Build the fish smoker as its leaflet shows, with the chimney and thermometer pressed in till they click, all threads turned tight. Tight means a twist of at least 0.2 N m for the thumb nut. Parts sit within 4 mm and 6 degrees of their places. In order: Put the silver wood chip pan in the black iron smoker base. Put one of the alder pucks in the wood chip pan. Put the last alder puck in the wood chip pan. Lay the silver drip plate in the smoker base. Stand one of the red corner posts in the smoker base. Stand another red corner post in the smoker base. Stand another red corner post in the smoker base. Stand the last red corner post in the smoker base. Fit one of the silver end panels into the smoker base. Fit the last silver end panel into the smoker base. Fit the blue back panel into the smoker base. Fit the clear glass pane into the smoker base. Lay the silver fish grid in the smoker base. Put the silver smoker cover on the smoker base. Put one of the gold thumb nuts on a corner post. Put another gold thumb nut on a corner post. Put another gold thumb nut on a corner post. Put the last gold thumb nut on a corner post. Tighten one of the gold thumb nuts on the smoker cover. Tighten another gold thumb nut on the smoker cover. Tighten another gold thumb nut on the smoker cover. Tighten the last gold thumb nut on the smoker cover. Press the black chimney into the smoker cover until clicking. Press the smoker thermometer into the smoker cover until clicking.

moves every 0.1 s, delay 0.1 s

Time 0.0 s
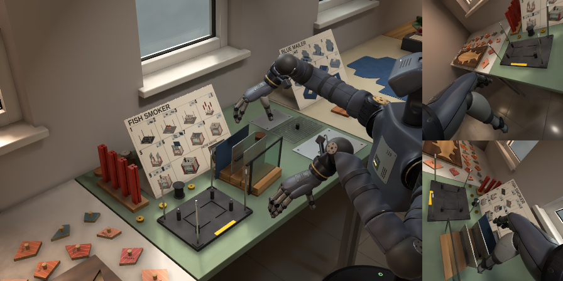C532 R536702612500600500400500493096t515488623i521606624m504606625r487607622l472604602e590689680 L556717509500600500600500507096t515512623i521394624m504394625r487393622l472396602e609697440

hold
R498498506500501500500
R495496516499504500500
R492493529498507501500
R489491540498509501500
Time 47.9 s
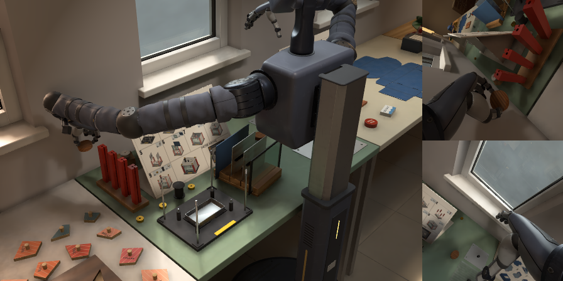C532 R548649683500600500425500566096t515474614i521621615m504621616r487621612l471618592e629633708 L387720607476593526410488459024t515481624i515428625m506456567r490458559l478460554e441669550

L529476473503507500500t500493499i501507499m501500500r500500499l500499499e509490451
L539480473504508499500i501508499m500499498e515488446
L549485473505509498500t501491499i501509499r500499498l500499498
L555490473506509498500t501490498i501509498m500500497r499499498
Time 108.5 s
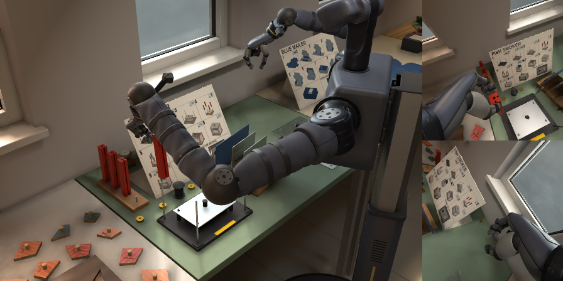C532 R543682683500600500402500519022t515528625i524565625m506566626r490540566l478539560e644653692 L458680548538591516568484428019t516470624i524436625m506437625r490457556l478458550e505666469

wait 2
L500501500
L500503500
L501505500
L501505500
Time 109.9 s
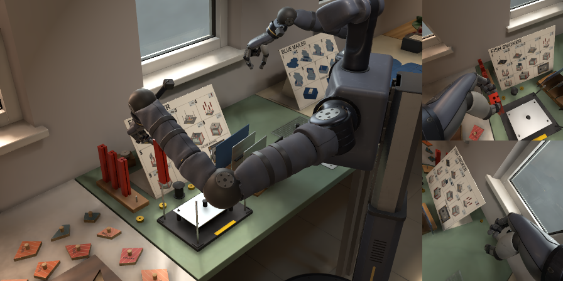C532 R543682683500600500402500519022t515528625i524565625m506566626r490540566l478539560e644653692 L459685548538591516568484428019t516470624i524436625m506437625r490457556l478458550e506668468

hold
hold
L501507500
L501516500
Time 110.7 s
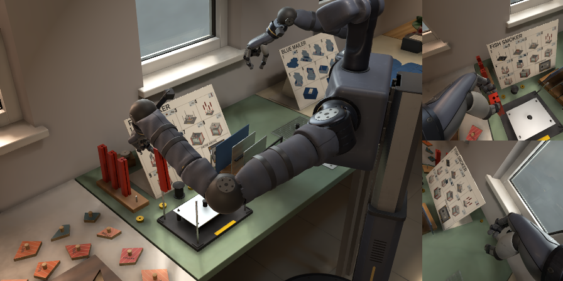C532 R543682683500600500402500519022t515528625i524565625m506566626r490540566l478539560e644653692 L458693548538591516568484428019t515470624i524436625m506436625r490457556l478458550e507671467

L500537500
L500540500
L499541500500500499500
L499539501
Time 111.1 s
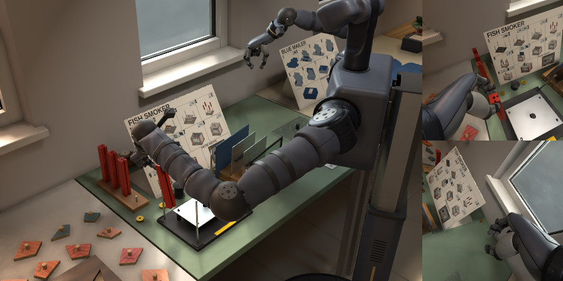C532 R543682683500600500402500519022t515528625i524565625m506566626r490540566l478539560e644653692 L459709548540590516567483428019t515471624i524436625m506437625r490457556l478458550e509677466

L498533503m500504499
L497526504i500502499m500500501
L496514504
L496505505t502476494
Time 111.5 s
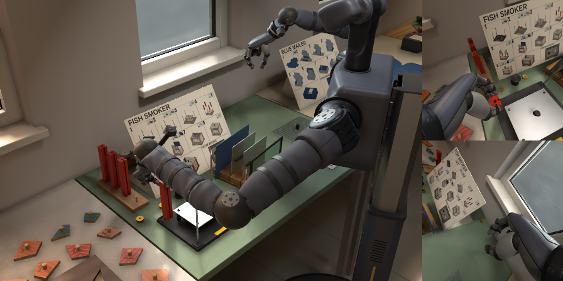C532 R544682683499600500402499519022t515528625i524565625m506566626r490540566l478539560e644653692 L460722547541590515567482428020t514477625i523442624m505442623r490457556l478458550e511682466

R500501502
R499501502
hold
L496501506
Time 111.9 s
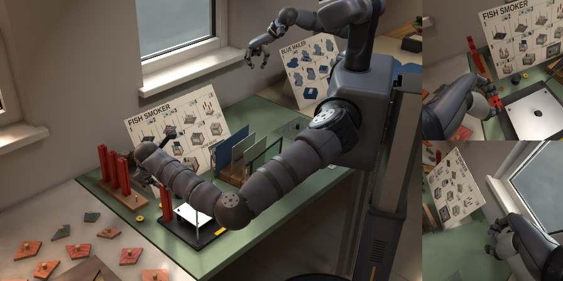C532 R544681683499600500402499519022t515528625i524565625m506566626r490540566l478539560e645653692 L459724547540590515567482428021t513477626i524441623m505442623r490457556l478458550e511682466

L495502507501499499500
L494503507t504475493m501499500
L494503508501500500500
L494504508501500502500
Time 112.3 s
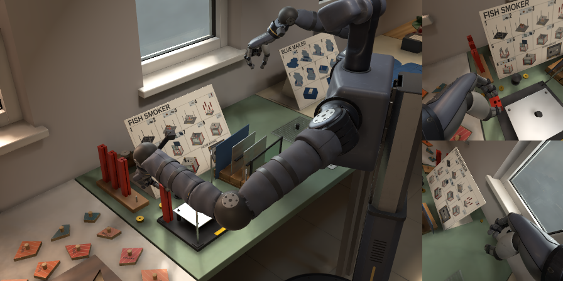C532 R544681683499600500402499519022t515528625i524565625m506566626r490540566l478539560e645653692 L459725547541590516567482428022t513478626i524442623m506442623r490457556l478458550e511683467

L495503508m500499501
L498501502500500499500t503472493i499502500m500503499
L498501502500500500500
Lt503474493i499503499
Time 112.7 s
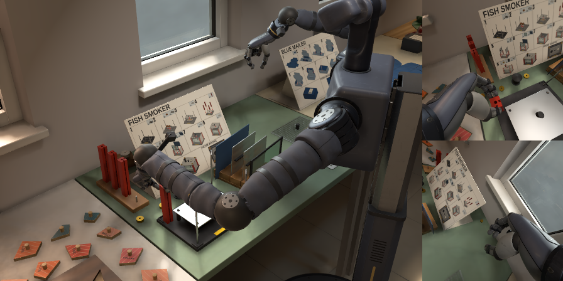C532 R544681683499600500402499519022t515528625i524565625m506566626r490540566l478539560e645653692 L459726547541590516567482428022t514478625i523441624m506440624r490457556l478458550e511683467

Li499504498
L497501504
hold
L498501501500500500500
hold
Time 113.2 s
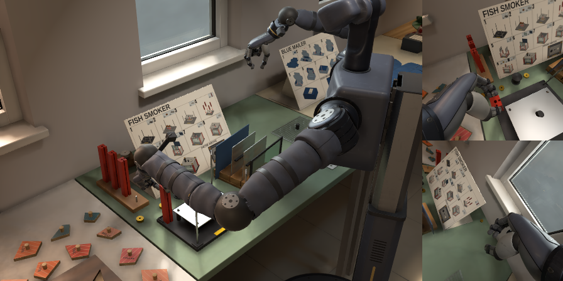C532 R544682683500600500402499519022t515528625i524565625m506566626r490540566l478539560e645653692 L459726547540590516567482428021t514478625i523441623m506442623r490457556l478458550e511683466

Lt502476494i499505499
hold
Lt501481496i499505499m500502499
L497501503t500493499i500502499m500501500
L496501504t500501500i500499500m500499500
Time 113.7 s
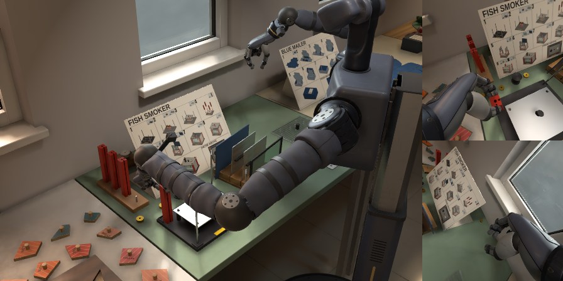C532 R544682683500600500402499519022t515528625i524565625m506566626r490540566l478539560e645653692 L459726547540590516567483428021t514477625i523440624m506441623r490457556l478458550e512683466

L497501504t500501500i500497500m500498500
Lt500501499i500496500m500496500
Lt500501499i500495500m500495500
Lt501500499i500493501m500490501r500501502l500501501
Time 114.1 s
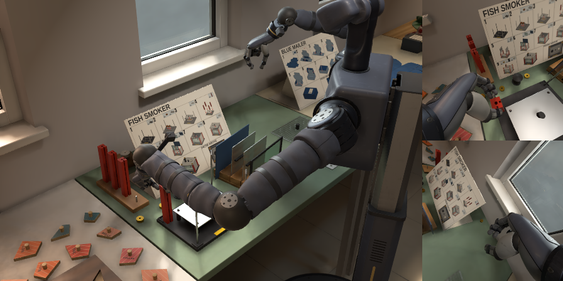C532 R544682683500600500402500519022t515528625i524565625m506566626r490540566l478539560e645653692 L458726548540590516567482428030t514483625i523437624m506439623r490457556l478458550e511683467

Lt501497499i500493501m500491502r500502506l501502505
Lt501495499i500494501m500493502r500501505l500502504
Lt501494499r500501503l501501506
Lt502493499r500502504
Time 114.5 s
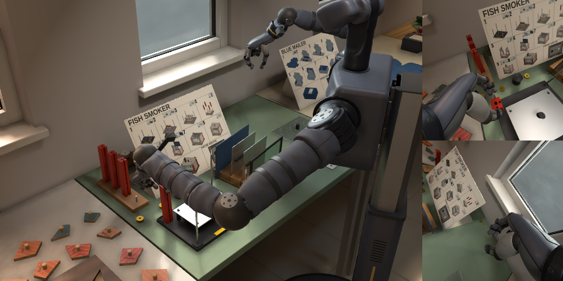C532 R544682683500600500402500519022t515528625i524565625m506566626r490540566l478539560e645653692 L458726548540590516567482428040t514483624i523429625m506429625r490459561l478460555e511683467

Lt502492499m500499500l501500504
Lt502492499r500501503l500500502
Lt502491499r500500502
L499498501
L499496501t502491499r500499501
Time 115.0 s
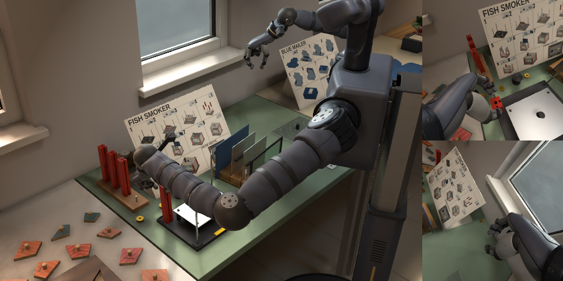C532 R544682683500600500402500519022t515528625i524565625m506566626r490540566l478539560e645653692 L459726548540590516567482428039t515482624i523429625m507428625r490461565l479461559e511683466

L499493501t502491499
L499488502t502490499
L499483502
L499481502t502490499
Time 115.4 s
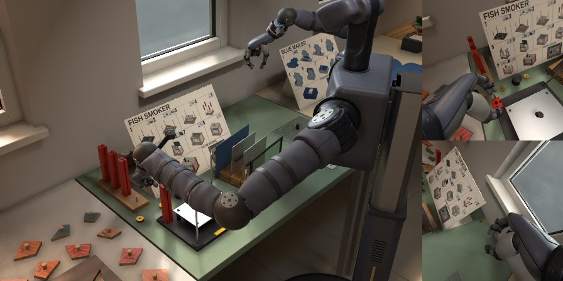C532 R544682683500600500402500519022t515528625i524565625m506566626r490540566l478539560e645653692 L459723548540590516567482428038t515481624i523429625m507428625r490460566l479461559e511683466

L499481501
L500488500t499502500
Lt499506501
L500500499t499506501
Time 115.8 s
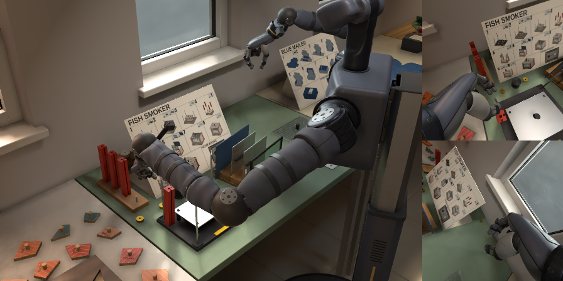C532 R544682684500600500402500519022t515528625i524565625m506566626r490540566l478539560e645653692 L458717548540590516567483428030t516473624i523429625m507428625r490460566l479461559e510680466

Lt499504501
hold
hold
hold
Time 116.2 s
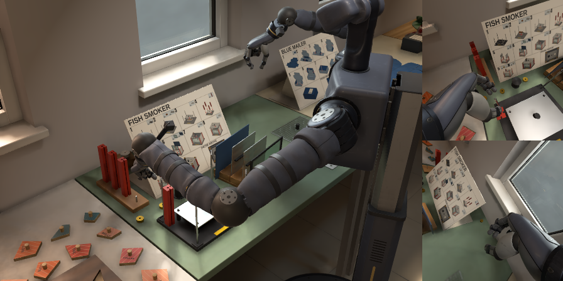C532 R544682683500600500402500519022t515528625i524565625m506566626r490540566l478539560e645653692 L458717548540590516567483428036t515478625i523429625m507428625r490460566l479461559e510680466

hold
hold
hold
hold
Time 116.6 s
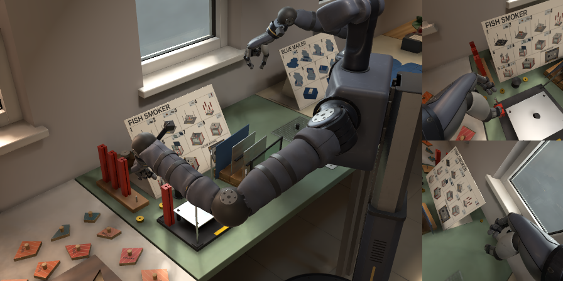C532 R544682683500600500402500519022t515528625i524565625m506566626r490540566l478539560e645653692 L458717548540590516567483428036t515479625i523429625m507428625r490460566l479461559e510680466

hold
hold
hold
hold
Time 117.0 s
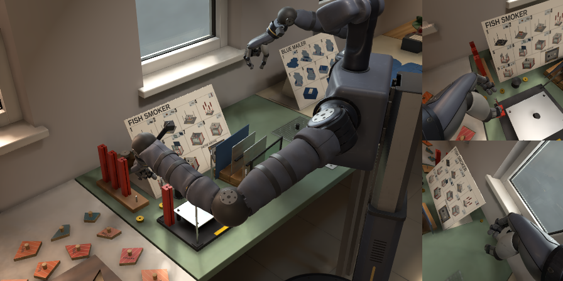C532 R544682683500600500402500519022t515528625i524565625m506566626r490540566l478539560e645653692 L458717548540590516567482428036t515479625i523429625m507428625r490460566l479461559e510680466

hold
hold
hold
hold
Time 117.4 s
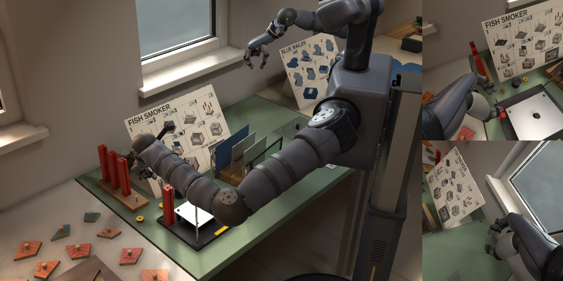C532 R544682683500600500402500519022t515528625i524565625m506566626r490540566l478539560e645653692 L458717548540590516567482428036t515479625i523429625m507428625r490460566l479461559e510680466

hold
hold
hold
Le498490497
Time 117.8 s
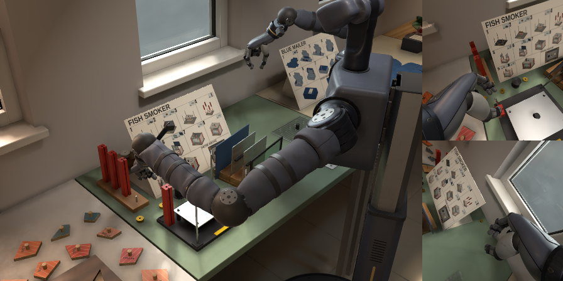C532 R544682683500600500402500519022t515528625i524565625m506566626r490540566l478539560e645653692 L458717548540590516567482428036t515479625i523429625m507428625r490460566l479461559e510680466

Le497481494
L500499500e497480495
Le497479496
Le498480496
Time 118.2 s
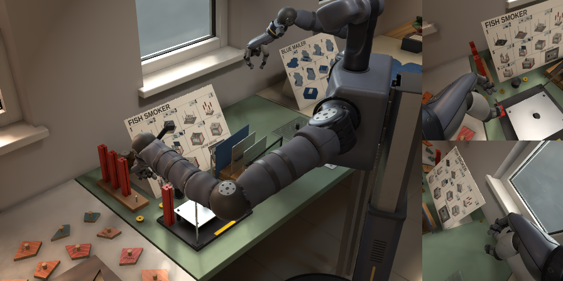C532 R543682683500600500402500519022t515528625i524565625m506566626r490540566l478539560e645653692 L458717548540590516567482428036t515479625i523428625m507428625r490460566l479461559e509674465

Le498481497
Le498481498
Le497481500
Le497482501
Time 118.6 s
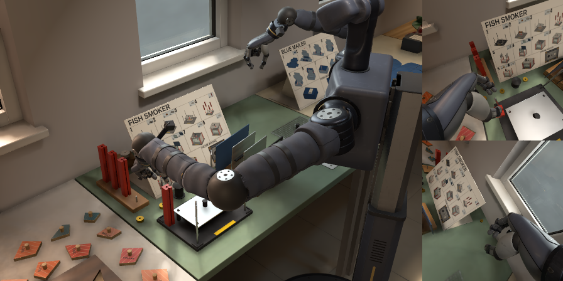C532 R543682683500600500402500519022t515528625i524565625m506566626r490540566l478539560e645653692 L458717548540590516567482428036t515479625i523428625m507428625r490460566l479461559e508666464

Le499483499
hold
hold
hold
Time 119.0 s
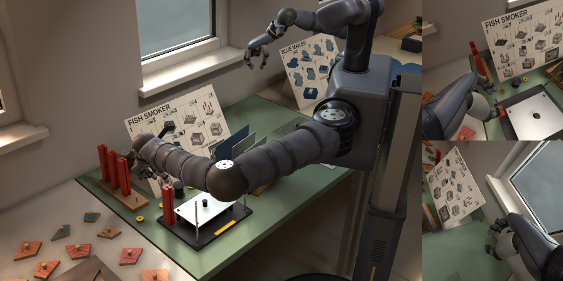C532 R544682683500600500402500519022t515528625i524565625m506566626r490540566l478539560e644654692 L458717548540590516567483428036t515479625i523428625m507428625r490460566l479461559e507659464

hold
L500493499500498500500t500502500i501497500m500498500
L500486499500496500500
L500487498499492502500i500498500e504489493
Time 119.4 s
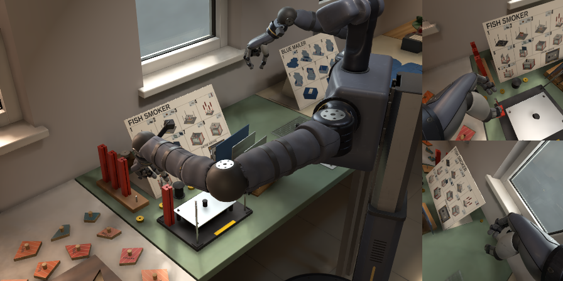C532 R543682683500600500402500519022t515528625i524565625m506566626r490540566l478539560e644653692 L458715548540590517569483430038t515479625i524427625m507427625r490460566l479461559e508659463

L500492497498488503500
L499496496498484503500
L499500495498481503500
L499501494497480504500
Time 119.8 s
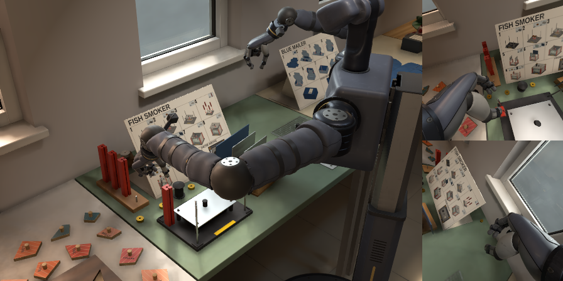C532 R544682683500600500402500519022t515528625i524565625m506566626r490540566l478539560e644653692 L458712547533592522582484445040t515480625i523426625m507426625r490460566l479461559e510655460

L500500495496481504500
L501499496496481504500
L502499496495481505500
L502498496493480505500
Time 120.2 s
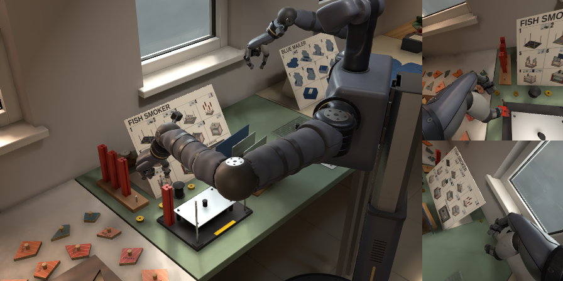C532 R544682683500600500402500519022t515528625i524565625m506566626r490540566l478539560e644653692 L457712545520595524595487472040t515480625i523426625m507426625r490460566l479461559e512653457

L503496496492478505500
L504497498492475505500
L505499499491473504500e485494521
L507503501491473502500e482492528
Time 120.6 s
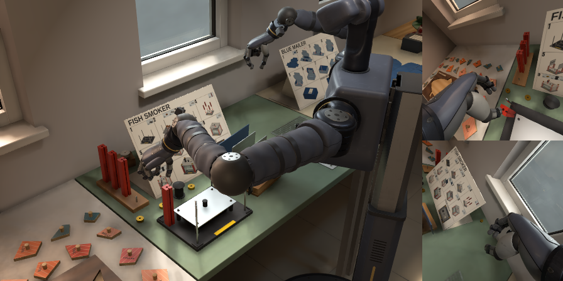C532 R544682683500600500402500519022t515528625i524565625m506566626r490540566l478539560e644653692 L458711543505598517599494508040t515480625i523426625m507426625r490460566l479461559e510652460

L508506502491473501500
L507508503492474500500
L507508503493476499500
L506507502495480499500
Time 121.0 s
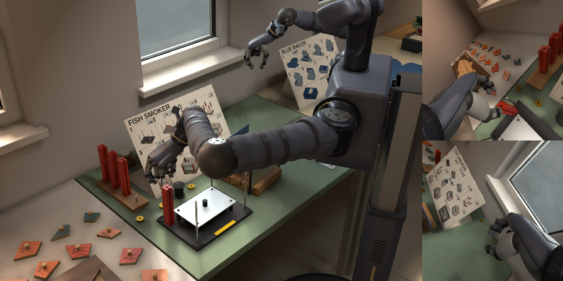C532 R544682684500600500402500519022t515528625i524565625m506566626r490540566l478539560e644653692 L461714543499600506589498546040t515480625i523426625m507426625r490460566l479461559e502650472

L505506502496484499500
L504505501497489499500
L503503501498493499500
L501501500499496499500
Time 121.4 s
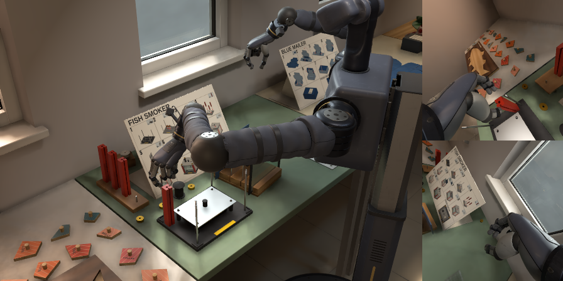C532 R543682683500600500402500519022t515528625i524565625m506566626r490540566l478539560e644653692 L463716544499600501577500564040t515480625i523426625m507426625r490460566l479461559e498652482

hold
hold
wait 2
L501507499t500496499m500501499
L502513498500499500500t501491499i500503500m500504499r500500499e499504502
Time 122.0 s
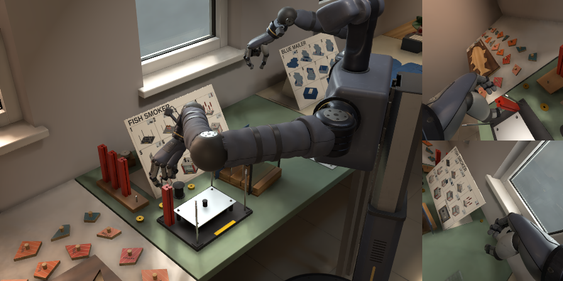C532 R544682683500600500402500519022t515528625i524565625m506566626r490540566l478539560e644653692 L463716544500600500575500566040t515480625i523426625m507426625r490460566l479461559e498652483

Re500498500 L501516498t500497500i500501500m500501500r499500500e499504502
L500515499t500493499i500503500m500503500r500500499l500500499
L501515499t499503500m500501500r500500501l500500501
L500511500m500501500
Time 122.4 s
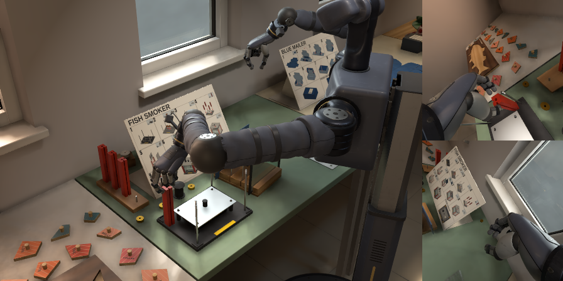C532 R544682683500600500402500519022t515528625i524565625m506566626r490540566l478539560e645653692 L464722543500600500575500566032t515474624i523428625m507428625r490460565l479460559e498654483

L500507500
hold
hold
hold
